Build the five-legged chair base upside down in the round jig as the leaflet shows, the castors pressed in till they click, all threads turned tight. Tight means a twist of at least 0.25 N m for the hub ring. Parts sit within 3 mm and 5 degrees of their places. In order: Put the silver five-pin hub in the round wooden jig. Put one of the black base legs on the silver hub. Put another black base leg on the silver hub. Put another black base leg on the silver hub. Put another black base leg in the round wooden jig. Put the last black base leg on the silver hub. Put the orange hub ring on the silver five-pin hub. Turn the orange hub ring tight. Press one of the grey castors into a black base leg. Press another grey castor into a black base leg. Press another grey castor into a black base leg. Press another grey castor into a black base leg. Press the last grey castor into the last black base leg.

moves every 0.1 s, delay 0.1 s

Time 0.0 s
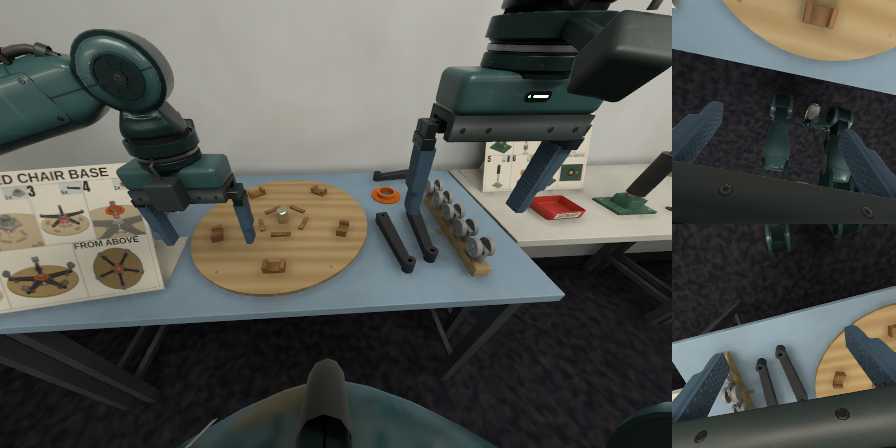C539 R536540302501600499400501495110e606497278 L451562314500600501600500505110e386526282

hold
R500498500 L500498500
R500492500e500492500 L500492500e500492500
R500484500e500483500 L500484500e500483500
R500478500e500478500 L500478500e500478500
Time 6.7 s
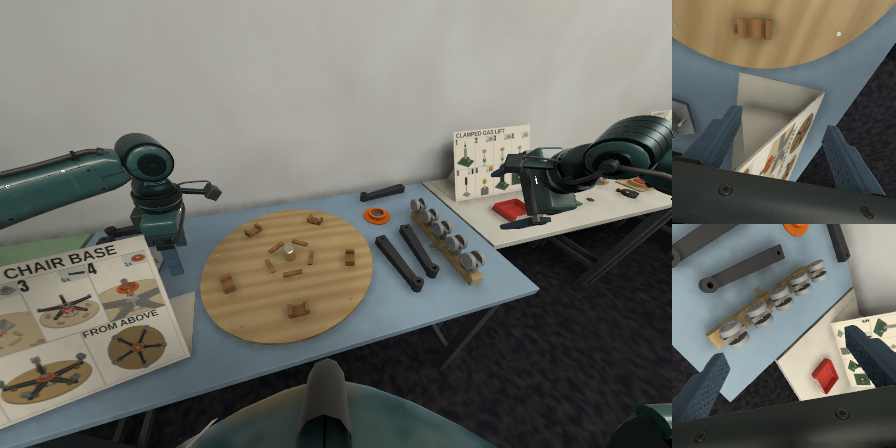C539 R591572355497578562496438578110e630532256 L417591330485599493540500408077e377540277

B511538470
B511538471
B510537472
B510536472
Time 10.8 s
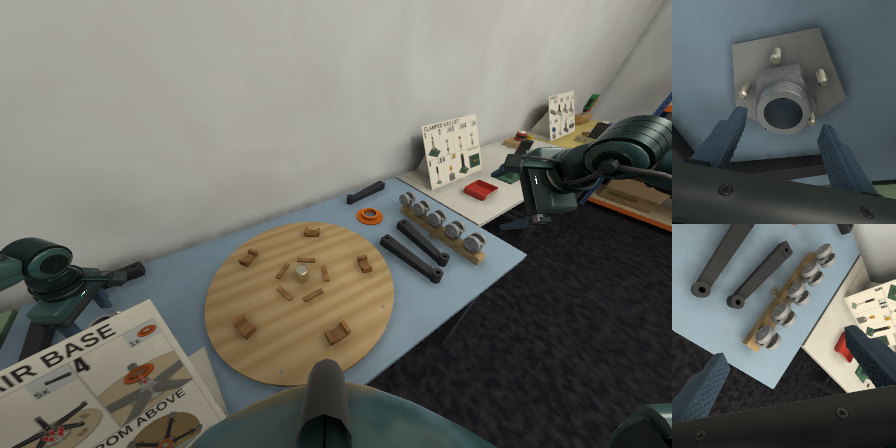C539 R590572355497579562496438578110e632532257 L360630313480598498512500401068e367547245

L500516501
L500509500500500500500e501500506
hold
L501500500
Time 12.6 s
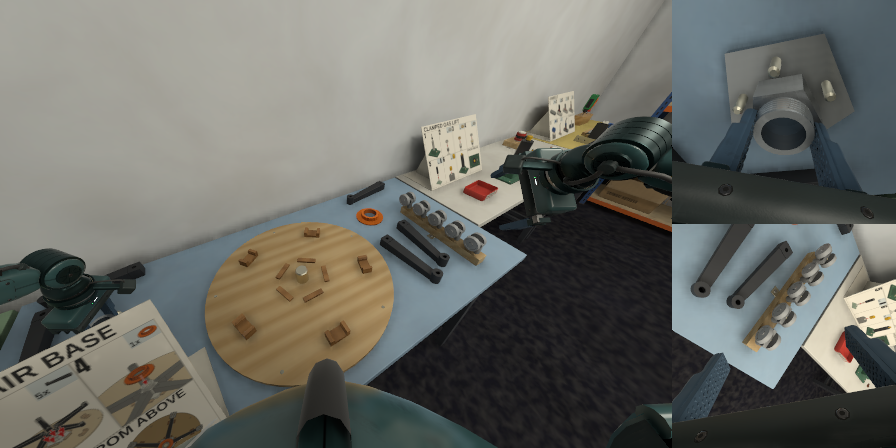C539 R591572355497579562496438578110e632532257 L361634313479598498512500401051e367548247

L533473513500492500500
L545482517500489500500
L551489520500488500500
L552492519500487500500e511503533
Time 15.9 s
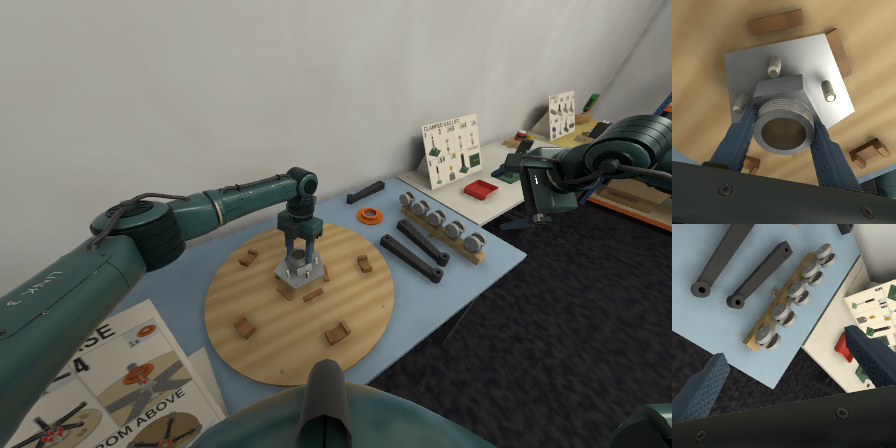C539 R591572355497579562496438578110e632532257 L473619355490598481589500454051e433555308

L500504500
L500504500
L500504500
L500505499
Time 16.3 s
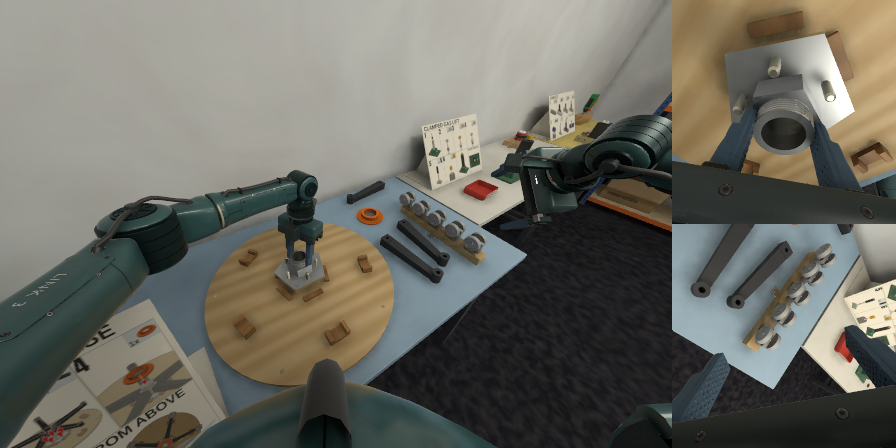C539 R590572355497579562496438578110e632532257 L473622356490598481589500454051e433556308

L500504499
L500504500
L500504500
L500504500
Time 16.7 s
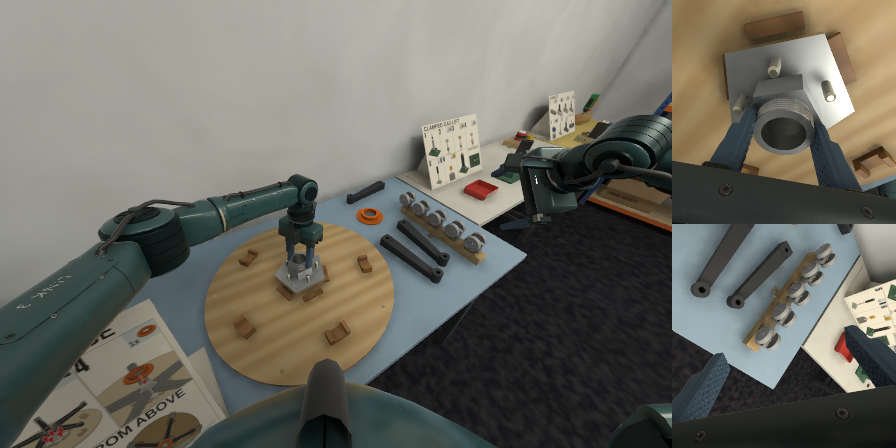C539 R590572355497579562496438578110e632532257 L473625355490598481589500454051e434558307

L500504500
L500504500
L500504500
L500504500
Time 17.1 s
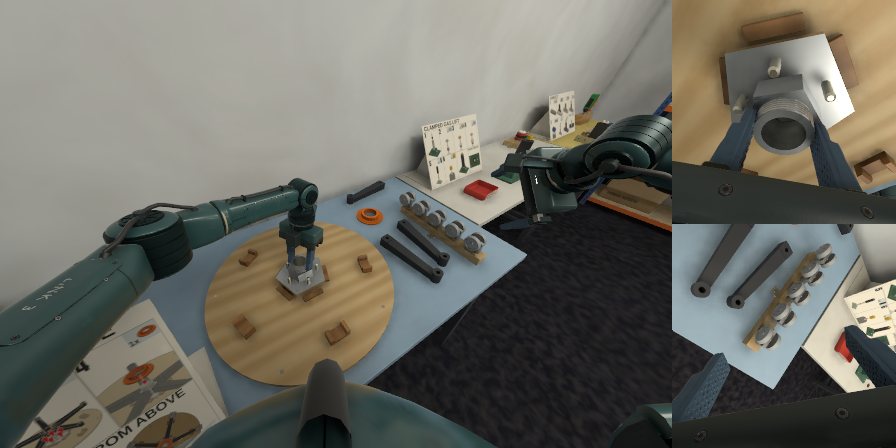C539 R590572355497579562496438578110e632532257 L473627355490598481589500454051e434559307

L500504500
L501504500
L501504500
L500504500
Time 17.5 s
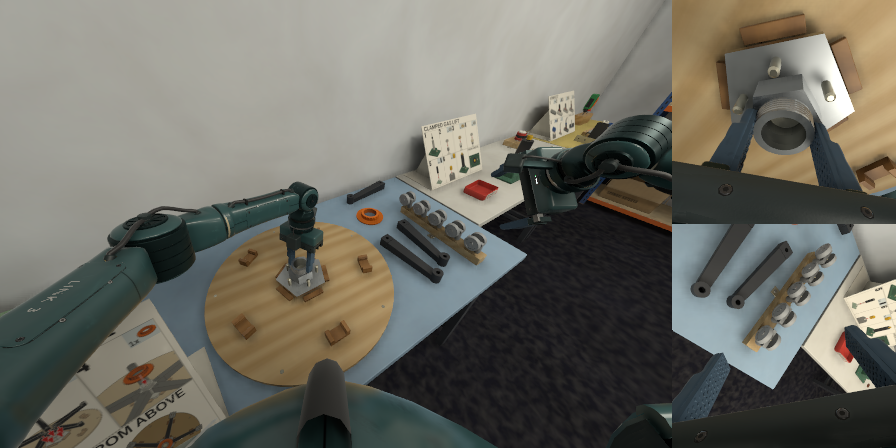C539 R590572355497579562496438578110e632532257 L473629355490598481589500454051e435560307

L500504500
L500503500
L500501500
hold
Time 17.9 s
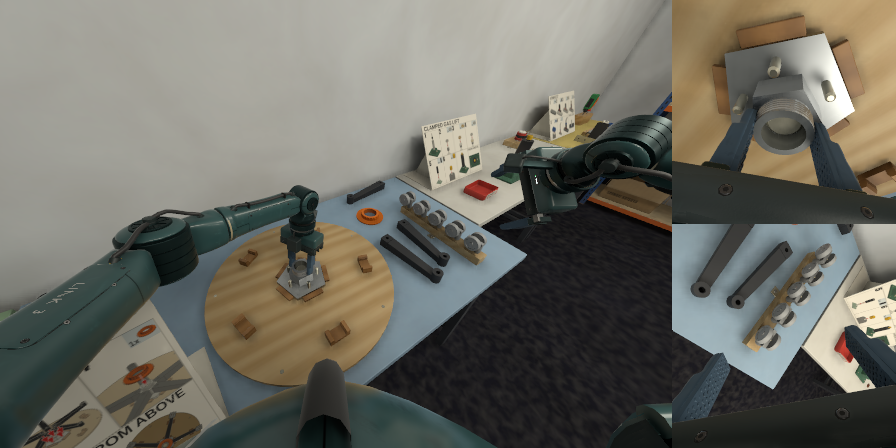C539 R590572355497578562496438578110e632532257 L473631356490598481589500454051e436561307

hold
L500501499500500500517
hold
hold
hold
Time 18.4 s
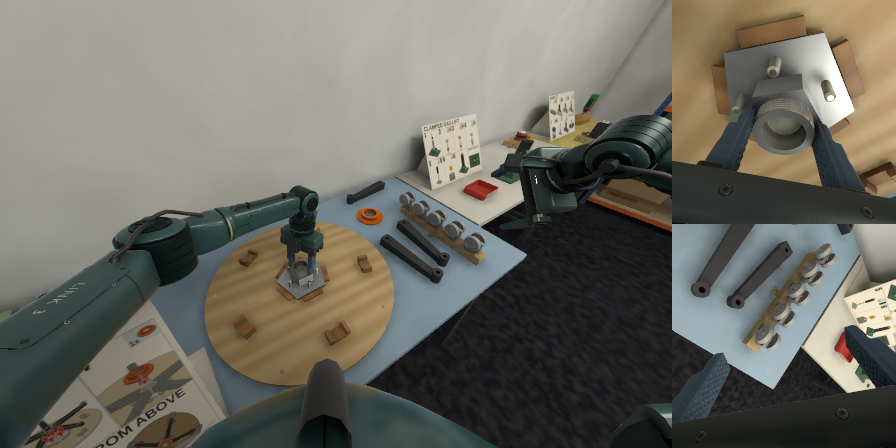C539 R590572355497579562496438578110e632532257 L473632355490598481589500454059e436561307

hold
hold
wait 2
L495484499500499500500
L487469497501497499482
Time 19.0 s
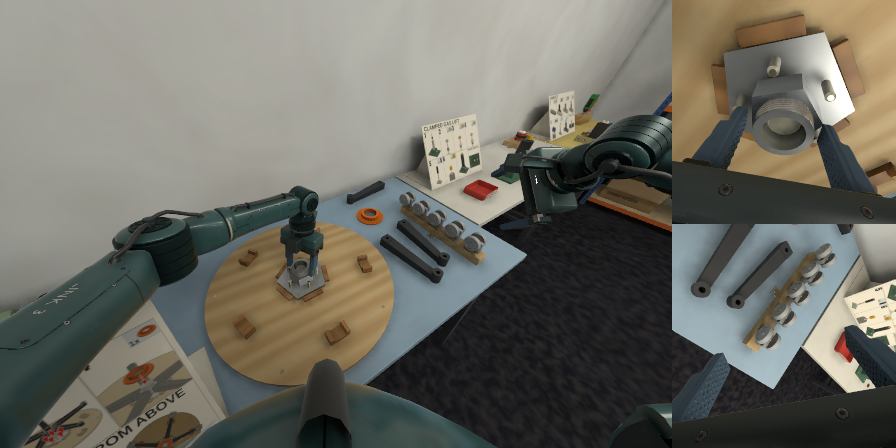C539 R590572355497579562497438578110e632532257 L473631355490598481589500454068e435561307

L472470493502494499500e456482494
L458481488503492498500
L450492486504491498500
L448500485504490498500
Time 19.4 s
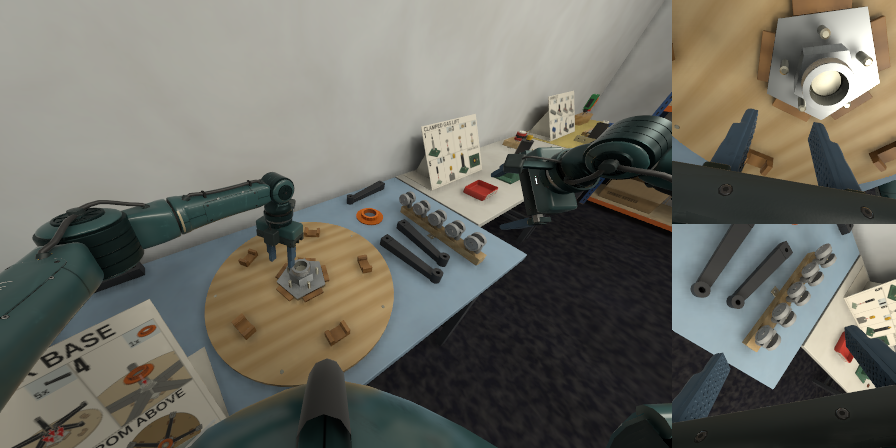C539 R591572355497579562496438578110e632532257 L457620351495599486593500464050e412555302

L447504484503489499500
L447506485503489499500
L448506485504490499500e459495469
L447505485504490499500
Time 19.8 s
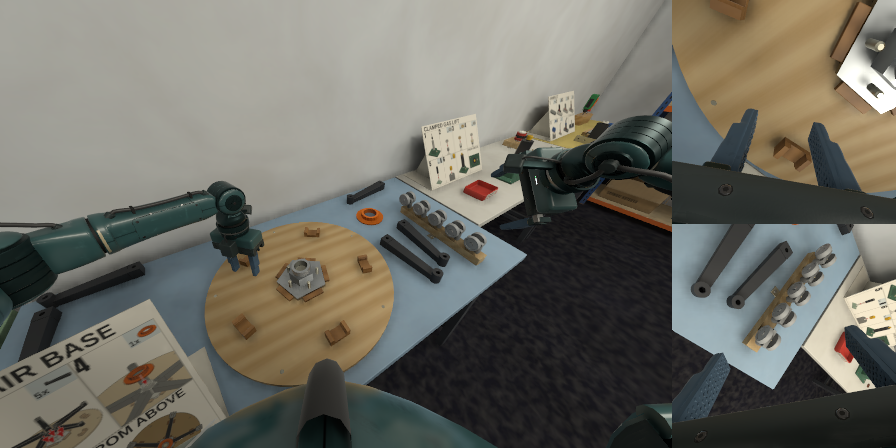C539 R591572355497579562496438578110e632532257 L436622345498600490598500478050e396556292

L447504486504490499500
L447505485504490500500
L447505485504490500500
L448505485504490500500
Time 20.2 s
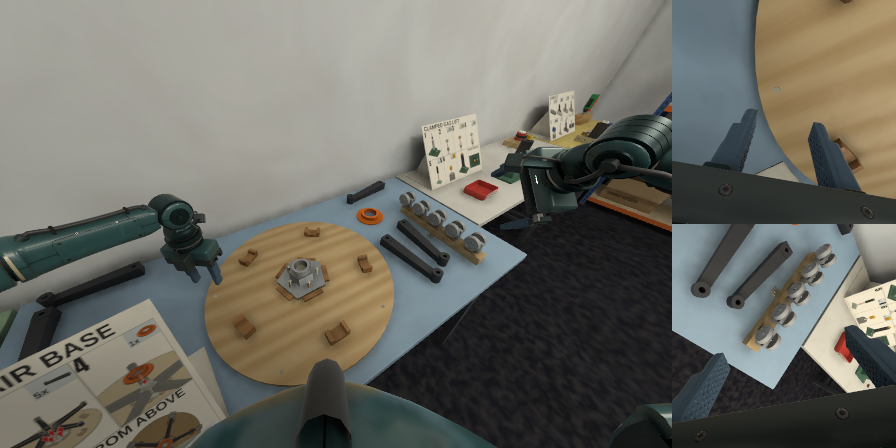C539 R591572355497578562496438578110e632532257 L413624338500600497600500493050e381553277

L446505486504489500500
L446506485504490500500
L447505485505490500500
L446505485505489501500
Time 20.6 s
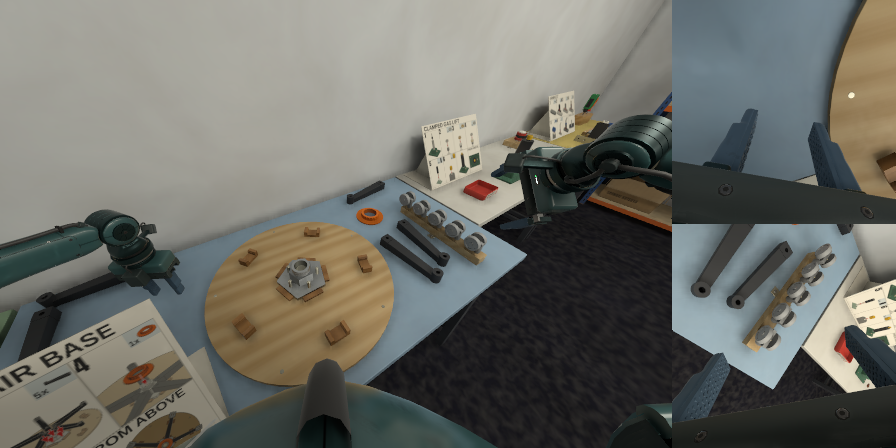C539 R590572355497578562496438578110e632532257 L387626330500600504599499510050e370551258

L446505486504489501500
L447505486504490501500
L447505485504490501500
L446504485504490501500
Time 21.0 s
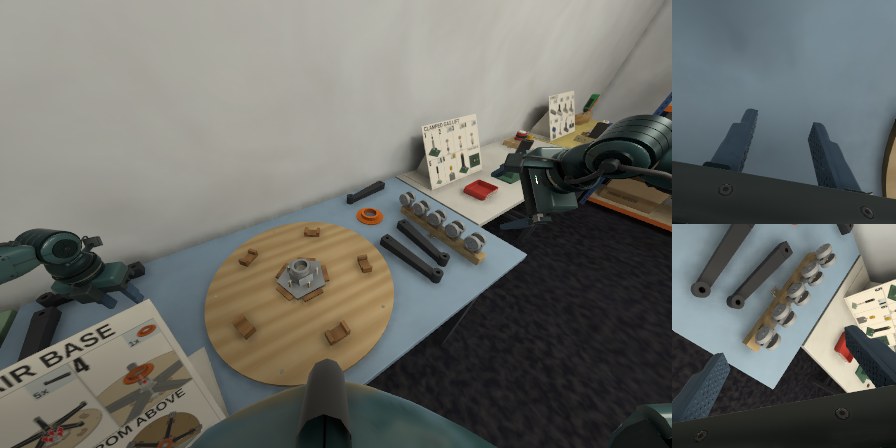C539 R590572355497578562497438578110e632532257 L364628324498599511597500526050e367549247

L445504485504490502500
L446505485505490502500
L446505485505490502500
L446505485504489502500e499497499
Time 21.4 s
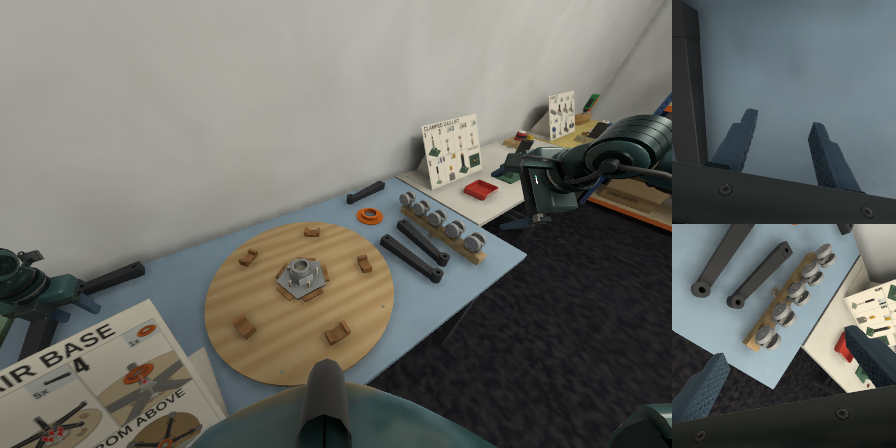C539 R590572355497578562496438578110e632532257 L340630317493598517591499541050e366548242

L450504486503490502500
L455503488503491503500
L465504490503493502500
L477502494502496501500
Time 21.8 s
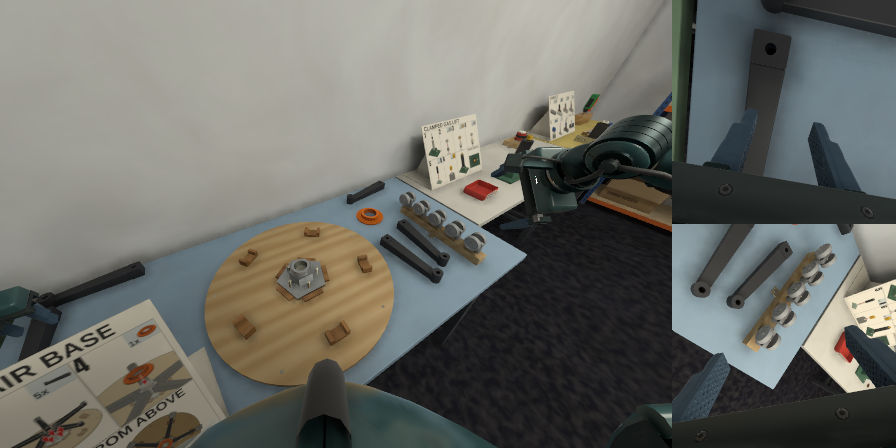C539 R590572355497578562496438578110e632532257 L320632311488597520585499553050e367549244

L489501497
L497500499
hold
hold
L499508501501499501500
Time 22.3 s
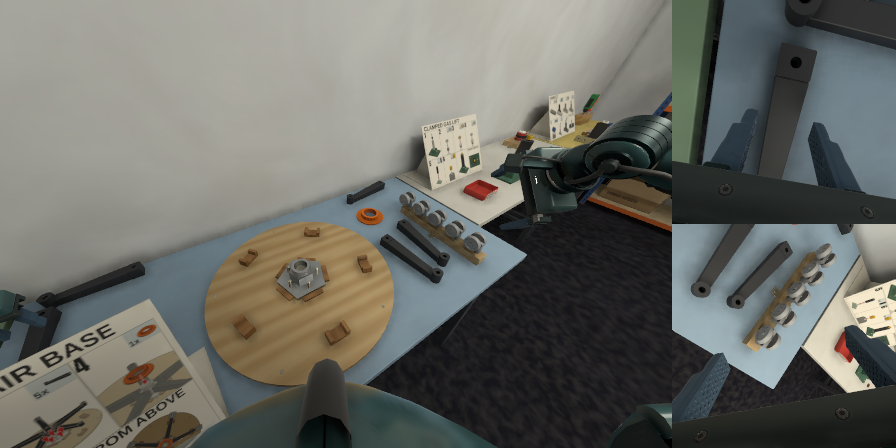C539 R590572355497579562497438578110e632532257 L317632311488597520585500553050e367550245

L499516502
L500519501500500501500
L501519500
L500516499
